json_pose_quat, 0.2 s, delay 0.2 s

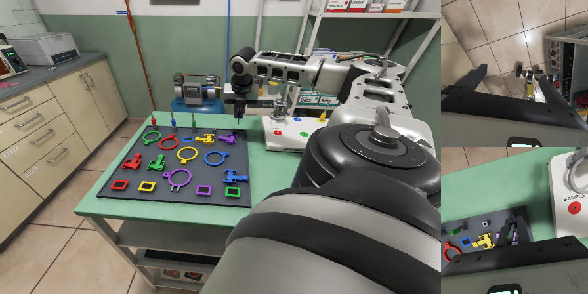R 369 -588 957, 15 -26 -95, -86 -51 0, 12. L 420 358 1068, 0 0 -100, 0 -100 0, 110. Base. Head -55 40. Camera 89 -69 1286, 44 -63 -64, -82 -57 0
{"right": {"position": [0.369, -0.588, 0.957], "rotation": [0.074, 0.859, -0.489, 0.130], "gripper": 0.012}, "left": {"position": [0.420, 0.358, 1.068], "rotation": [0.001, 1.000, 0.000, 0.000], "gripper": 0.110}, "base": [0.000, 0.000, 0.000], "head": [-0.959, 0.695]}

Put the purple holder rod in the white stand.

{"right": {"position": [0.292, -0.631, 0.974], "rotation": [0.073, 0.859, -0.490, 0.131], "gripper": 0.000}, "left": {"position": [0.420, 0.358, 1.069]}}
